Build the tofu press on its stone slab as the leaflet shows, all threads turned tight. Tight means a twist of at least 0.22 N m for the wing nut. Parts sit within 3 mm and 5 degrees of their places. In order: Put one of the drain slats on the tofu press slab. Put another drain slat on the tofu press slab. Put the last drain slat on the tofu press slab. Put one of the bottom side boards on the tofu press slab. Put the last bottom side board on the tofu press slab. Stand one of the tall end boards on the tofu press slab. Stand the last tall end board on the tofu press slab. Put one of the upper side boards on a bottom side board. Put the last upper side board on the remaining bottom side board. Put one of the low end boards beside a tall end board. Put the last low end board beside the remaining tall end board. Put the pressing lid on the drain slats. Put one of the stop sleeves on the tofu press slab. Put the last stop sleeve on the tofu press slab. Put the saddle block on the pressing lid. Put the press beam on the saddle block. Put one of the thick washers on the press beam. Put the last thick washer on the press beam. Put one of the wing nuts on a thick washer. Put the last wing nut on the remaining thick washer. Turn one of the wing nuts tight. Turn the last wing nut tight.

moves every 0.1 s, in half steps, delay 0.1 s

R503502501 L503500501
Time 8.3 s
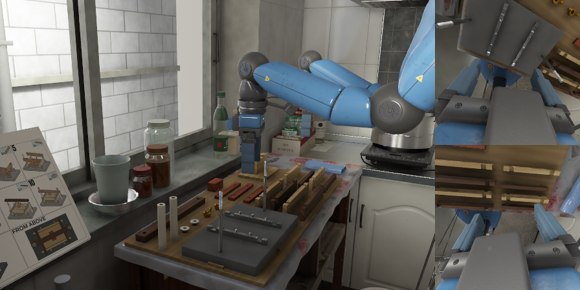C514 R572570581500600500522500598094e629537531 L519570483500600500522500598094e584527438

B502501498
B507504494
B513509487
B519513481
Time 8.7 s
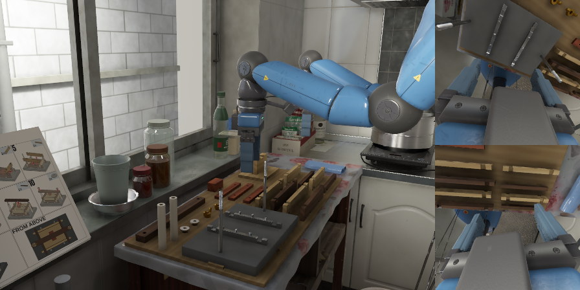C514 R572570582499600500524500597094e628537530 L518570485500600500524500597094e580527439

B525516477
B529517474
B531519471
B531519469
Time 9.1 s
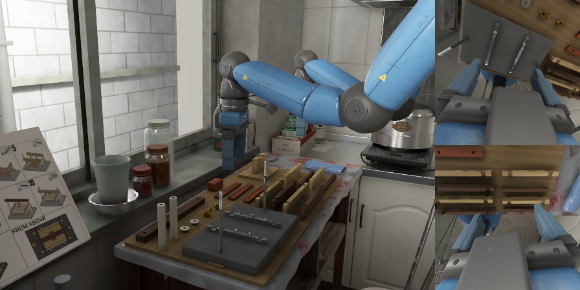C514 R568570583500600501531499595094e620537528 L505570491500600500531500595094e566527440

B530519470
B528517473
L505500502 B524515476
B519512481
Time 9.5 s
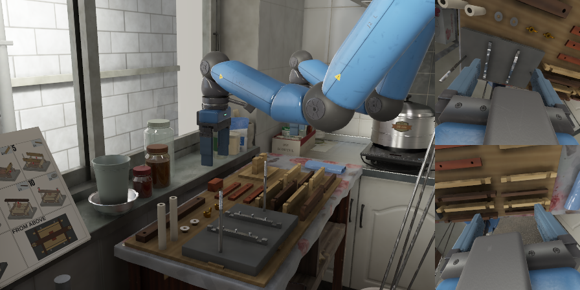C514 R566570585500600501539500592094e611537526 L496570499500600500539500592094e550526443

B514509486
B508505492
hold
hold
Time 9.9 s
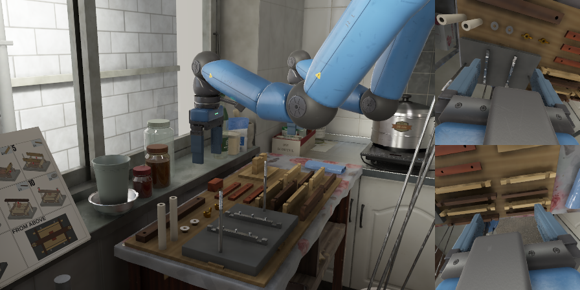C514 R564571586500600501542499591094e609537526 L491571502500600500542500591094e545526445

hold
hold
hold
hold
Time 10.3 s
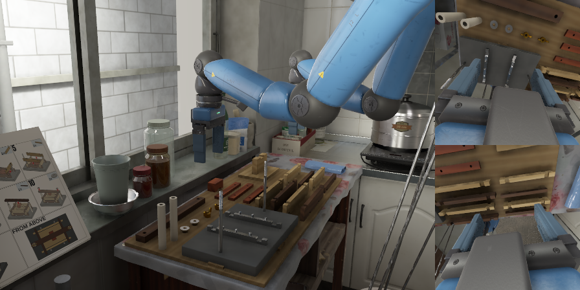C514 R565570586499600501542500591094e609537526 L493570501500600500542500591094e545526445

hold
hold
hold
hold
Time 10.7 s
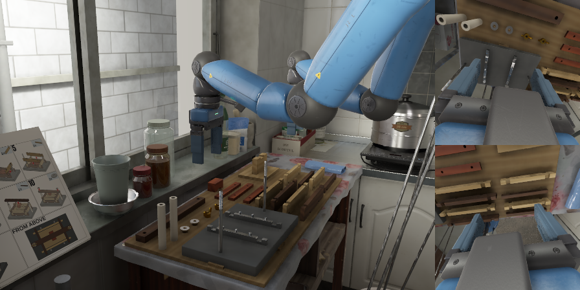C514 R564570586500600501542500591094e609537526 L492570502500600500542500591094e545526445

R481510495500484500460 L495492481501496504500
R454522488500466500460 L484482455504492509500
R431536482500450500460 L474476428505488513500
R415548475500438500500 L468470412507486517500
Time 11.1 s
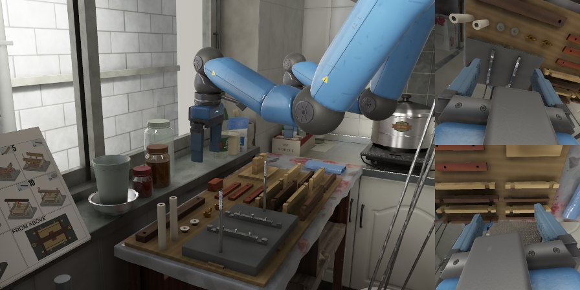C514 R556575583500600501520500598086e606537526 L490566492494600503537500593094e548530438

R406554472500430500460 L466468402506484521500
R403556471498426501460 L466466397504482522500
R403556471499426503500 L466466397504480522500
R402554474499426503500 L466466397504482522500
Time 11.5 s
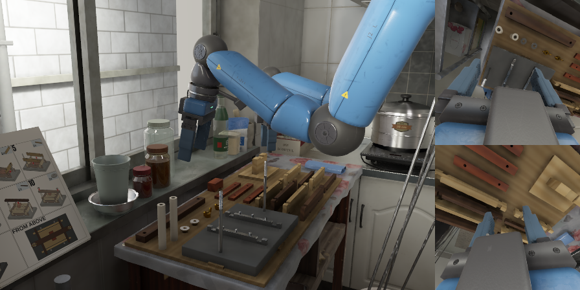C514 R535586577500600500466500594054e596534528 L482558469477597506524500597094e554536425

R403550476501426502500 L466466397502482523500
R406544479501430502500 L466464395502480523500
R417538481500440500500 L468462396502482523500
R430532485500450500500 L470460396501482523500
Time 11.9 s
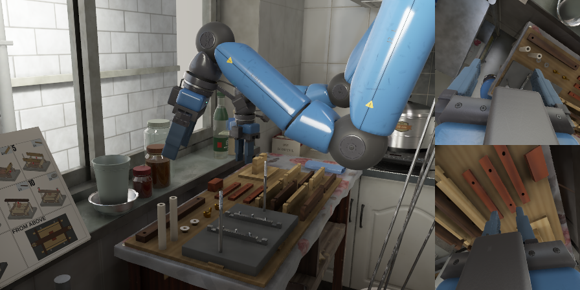C514 R516596571500600500424500565031e582527531 L475550446460592505511499599094e560538416

R447528491501460502500 L470458396499482524500
R464522495499472503500 L470458396498482522500
R480514499498486501500 L469458394498480522500
R493506503 L469458394498480522500
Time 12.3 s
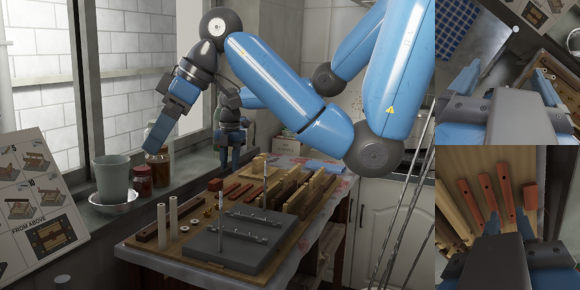C514 R507600569500600499412500547031e574521533 L468540422445583499497499600094e563539411

L471460399497484519500
L474464405497488514500
L477470419497494510500
L481476434
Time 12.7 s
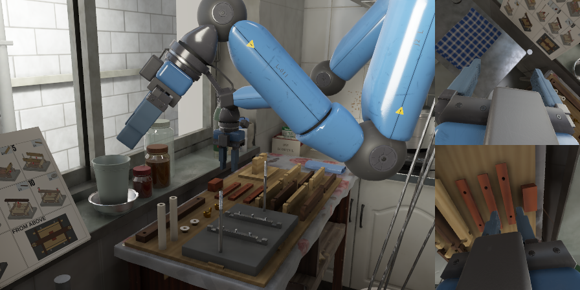C514 R507600569500600499412500547031e574521533 L463532401436577493488500599094e561539408

L485484450
L489490466
L494496485
L497500499
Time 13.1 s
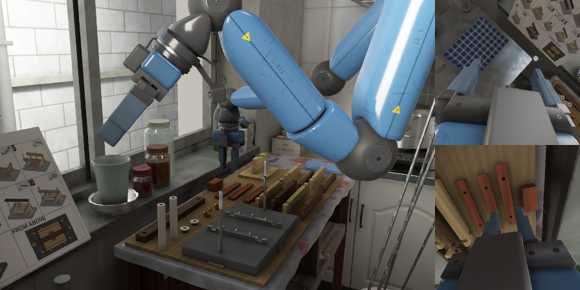C514 R507600569500600499412500547031e574521533 L461529392436576492488500599094e557538405

hold
hold
hold
hold
R495506504 L498502505
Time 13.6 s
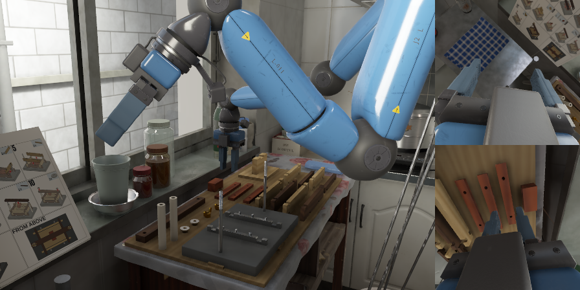C514 R507600569500600499412500547031e574521533 L461529392436576492488500599094e557538405

L497502508
hold
R498504505
hold
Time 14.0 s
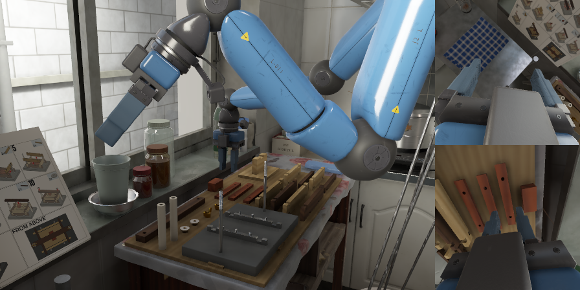C514 R507600570500600499412500547031e574521534 L460529392436576492488500599094e557538406

hold
R497510503 L499508503
R497524503e503524492 L499522503e501518497
R499538503e507546491 L499536503e499536496
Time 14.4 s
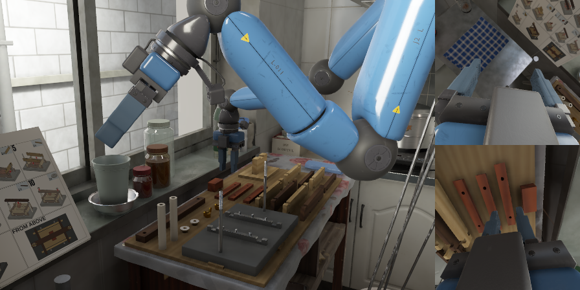C514 R507602570500600499412500547031e573522534 L460532392436576492488500599094e557540406

R499546503500500500500e507552491 L500544504e499544496
R495544504e503546492 L498542505e499542498
R497538503e503542492 L497534503e497536497
R499520503e505528492 L499516503e497520497
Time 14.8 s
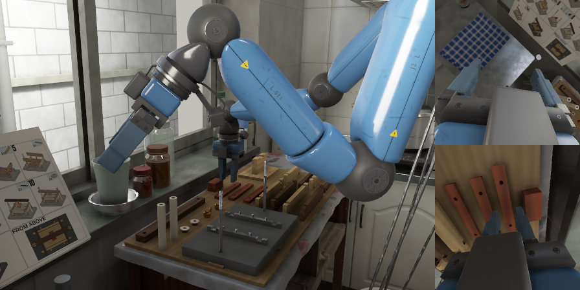C514 R507611570500600500412500547031e574531534 L460540392436576492488500599094e557549406

hold
hold
hold
hold
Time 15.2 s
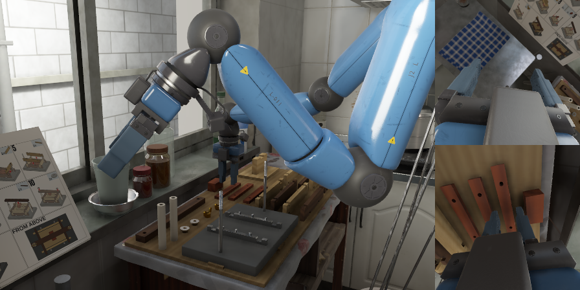C514 R507611570500600500412500547031e574532534 L460541392436576492488500599094e557549406

R498518501
R500530500
R500532500501498497500
R499528503
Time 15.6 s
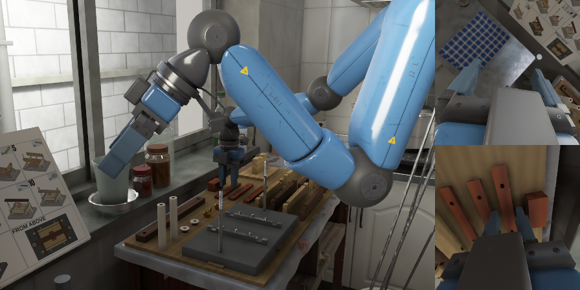C514 R507616569501600500411500546031e572531534 L460541392436576492488500599094e557549406

R497522503500500500500
R497518503498500501469
R497510503
hold
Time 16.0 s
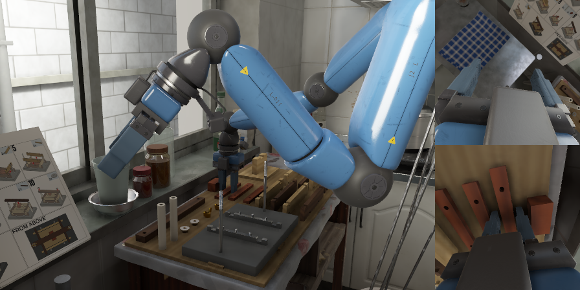C514 R507619569500600500411501546025e571529535 L460541392436576492488500599094e557549406

hold
R498502501
R497486497
R497468488
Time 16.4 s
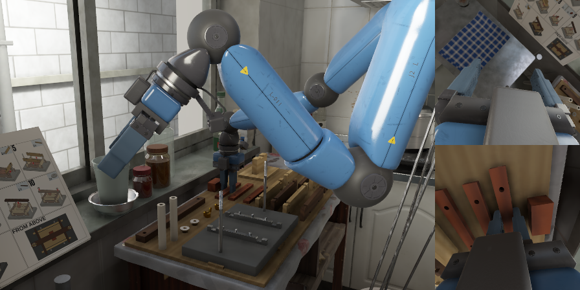C514 R507617569500600500411500546021e572530534 L460541392436576492488500599094e557549406

R501460463
R502458433500500500500
R500462408 L499502503
R501470392
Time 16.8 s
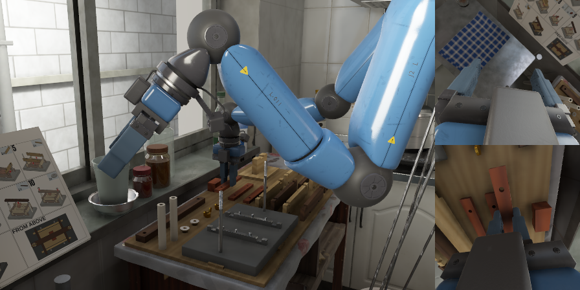C514 R507608555500600500411500546021e579538525 L460541392436576492488500599094e557549406

R502476385
R504478383
R504480383
R502482385
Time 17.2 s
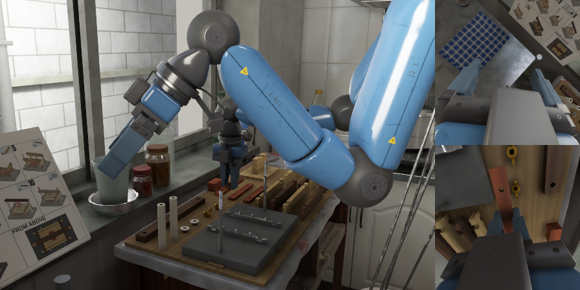C514 R508602530500600500411500546021e586543514 L460541392436576492488500599094e557549406

R502484385
R502488385
R502496390
R501504399
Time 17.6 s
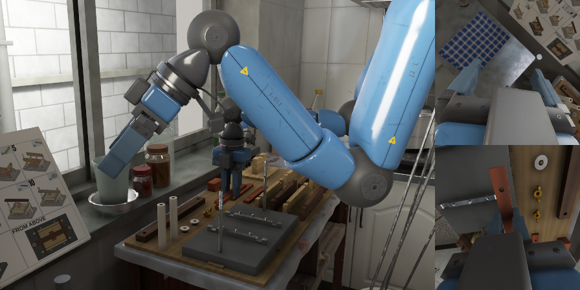C514 R508599504500600500411500546021e588545506 L460541392436576492488500599094e557549406

R500516418
R498528441
R498532468
R498530490
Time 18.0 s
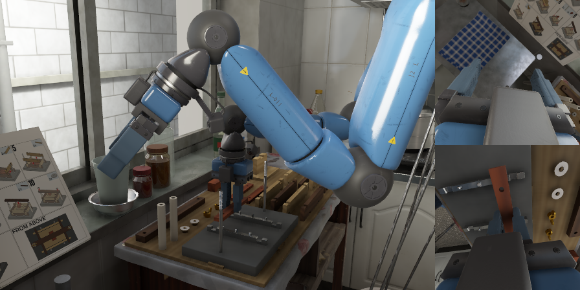C514 R508604490500600500411500546021e587544501 L460541392436576492488500599094e557549406

R500518500
R499506503
hold
hold
R499502503
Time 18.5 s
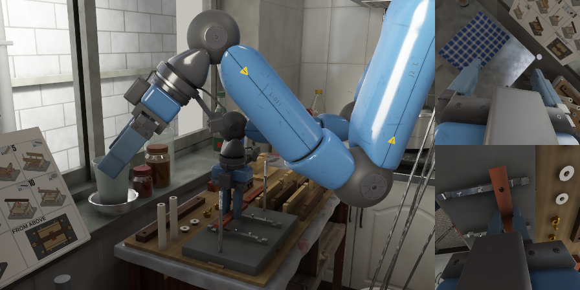C514 R508606490500600500411500546021e587544501 L460541392436576492488500599094e557549406

hold
hold
R501500502
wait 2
R499502503
hold
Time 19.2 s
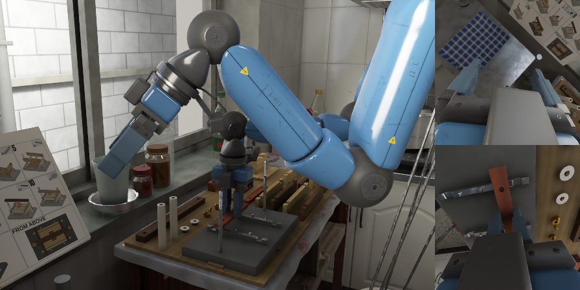C514 R508606490500600500411500546021e587544501 L460541392436576492488500599094e557549406

R499506503
R499512503
R499514503
R499512503
R499512503
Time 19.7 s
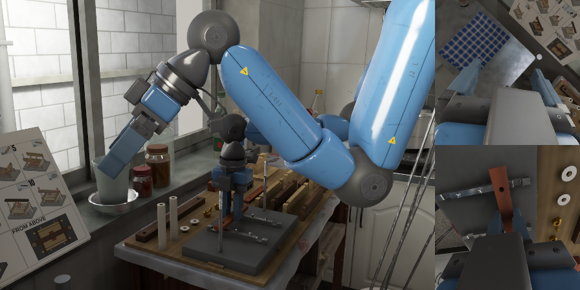C514 R508608490500600500411500546021e587544501 L460541392436576492488500599094e557549406

R499512503
hold
hold
hold
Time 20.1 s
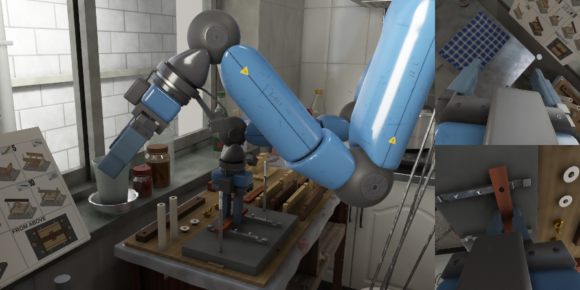C514 R508609490500600500411500546021e587544501 L460541392436576492488500599094e557549406

R499504503500500500510
R499504503500500500506
hold
hold
R499490503
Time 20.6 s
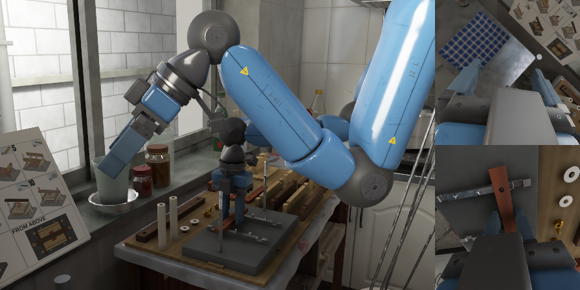C514 R508609490500600500411500546027e587544501 L460541392436576492488500599094e557549406

R499470503
R500456511
R502454527
R506464554500500500505
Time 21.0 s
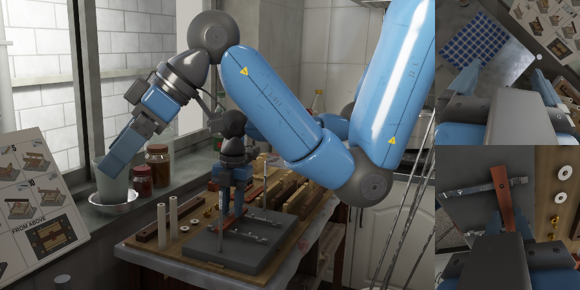C514 R508602491500600500411500546027e588545502 L460541392436576492488500599094e557549406

R508478587
R511488610
R511496622
R512506624
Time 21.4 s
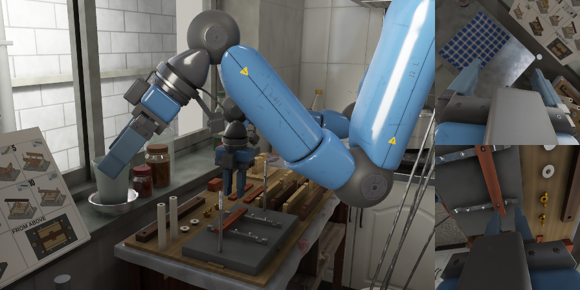C514 R511597510500600500411500546032e590546509 L460541392436576492488500599094e557549406

R512512624
R512518624
R512520624
R513522622
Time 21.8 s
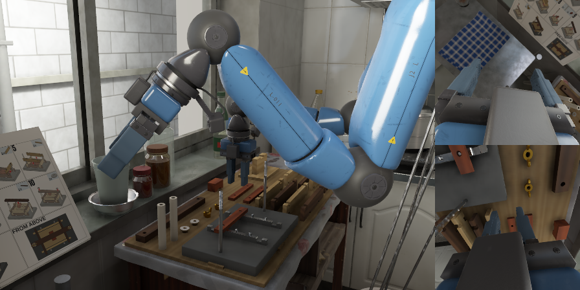C514 R514599537500600499411500546032e590545517 L460541392436576492488500599094e557549406

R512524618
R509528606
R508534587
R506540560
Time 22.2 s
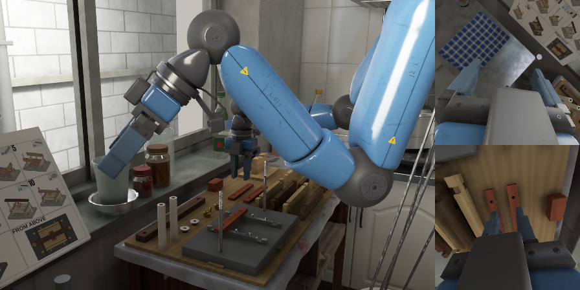C514 R517604561500600499411500546032e587542526 L460541392436576492488500599094e557549406

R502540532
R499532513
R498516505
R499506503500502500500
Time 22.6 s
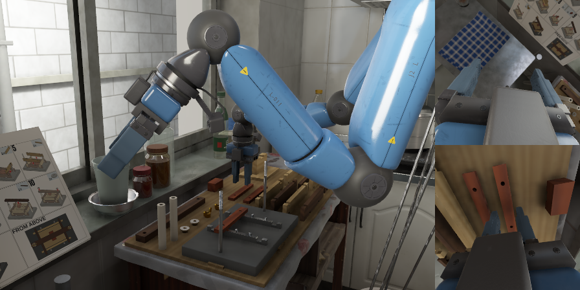C514 R518611567500600500411500546032e585541528 L460541392436576492488500599094e557549406

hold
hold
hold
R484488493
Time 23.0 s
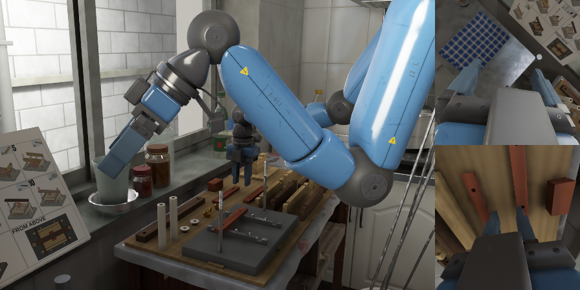C514 R518612567500600500412500547032e586541528 L460541392436576492488500599094e557549406

R468476485
R460484479
R462502479
R471518486
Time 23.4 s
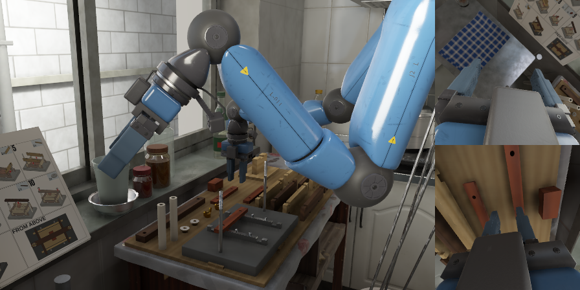C514 R512608563500600500412500547032e581538528 L460541392436576492488500599094e557549406

R483526494
R491518499
R496508501500502500500
hold
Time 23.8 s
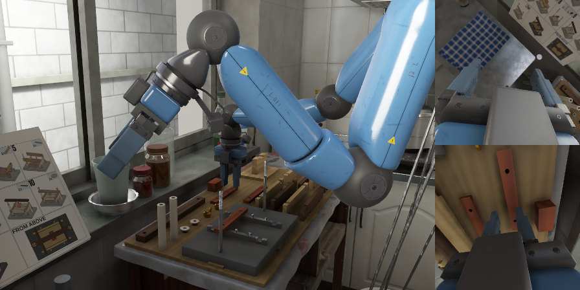C514 R508611561500600500412500547032e578537528 L460541392436576492488500599094e557549406

hold
R494490500
R488480496
R480486493
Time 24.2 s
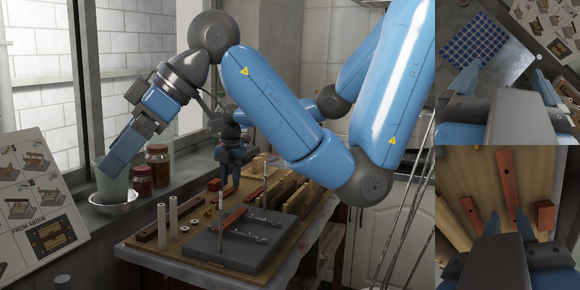C514 R508610561500600500412500548032e578537528 L460541392436576492488500599094e557549406

R477502490
R483516494
R490524497
R496518501
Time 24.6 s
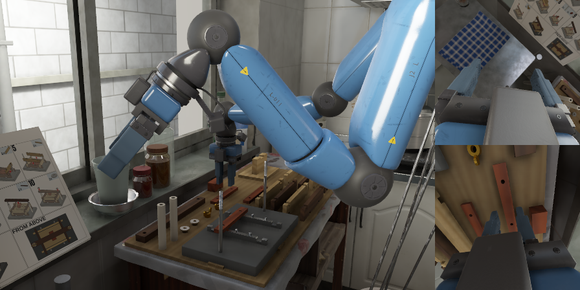C514 R504610559500600500412500548032e574534528 L460541392436576492488500599094e557549406

hold
hold
hold
R499516503
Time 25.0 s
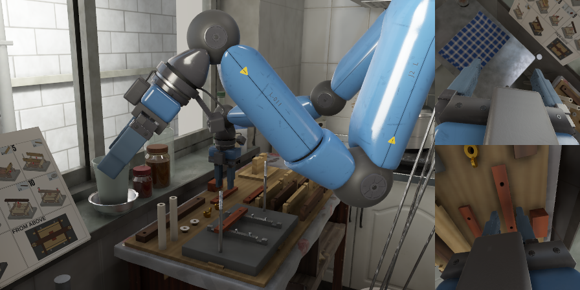C514 R504611559500600500412500548032e574534528 L460541392436576492488500599094e557549406

R497530503500498500500
R497532503
R499528503
R499520503
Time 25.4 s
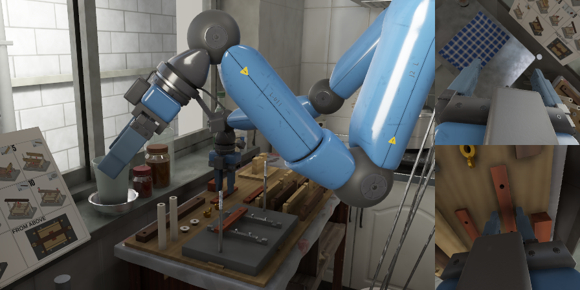C514 R504617559500600500412500547032e572533529 L460541392436576492488500599094e557549406

R499516503498500501468
hold
R499506503500500500500
hold
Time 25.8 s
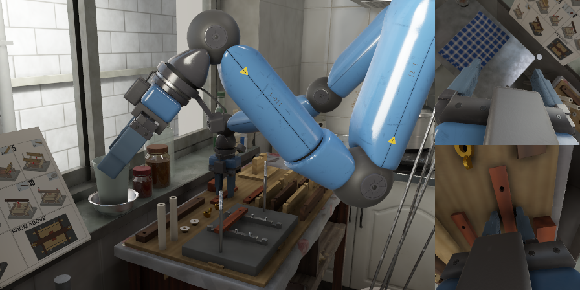C514 R504619559500600500412500547021e572532529 L460541392436576492488500599094e557549406

hold
hold
R499500503
R498484501
R499468492
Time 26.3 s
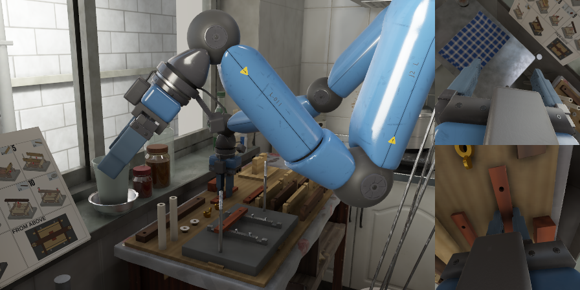C514 R504618559500600500412500547021e573533529 L460541392436576492488500599094e557549406

R505458468
R510456443
R513460418
R517468401
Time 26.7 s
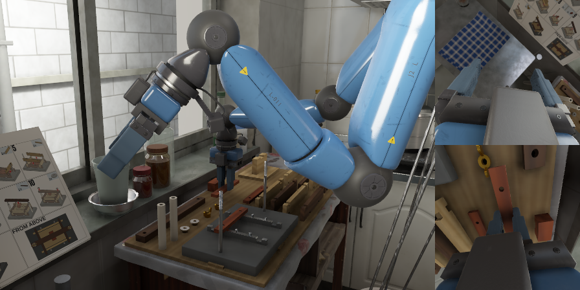C514 R505608549500600500412500547021e581540521 L460541392436576492488500599094e557549406

R521476393
R520480391
R519480389
R519480389
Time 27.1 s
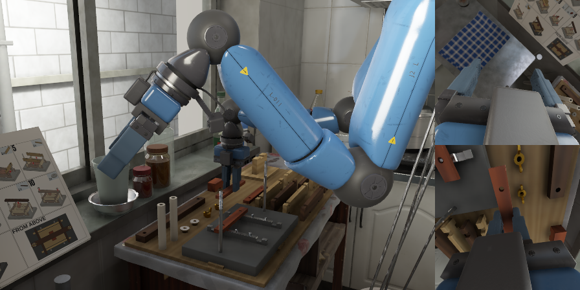C514 R510602526500600500412499547021e589545511 L460541392436576492488500599094e557549406

R520482391
R521486393
R518498398
R513508407
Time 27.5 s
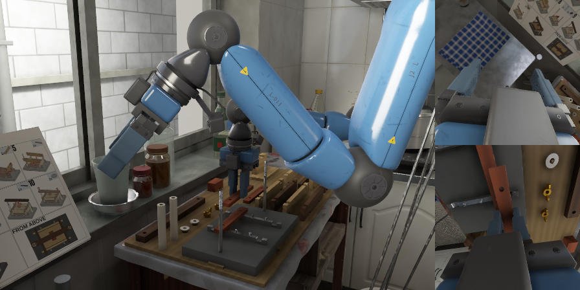C514 R514598501500600500412500547021e594547504 L460541392436576492488500599094e557549406

R510520425
R507530446
R504532471
R501528491
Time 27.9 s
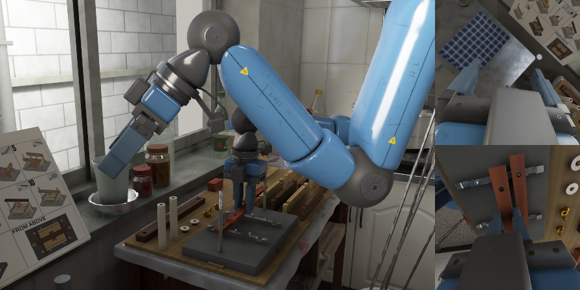C514 R516603486500600500412500547021e595547501 L460541392436576492488500599094e557549406

R501518502
hold
hold
R499502503
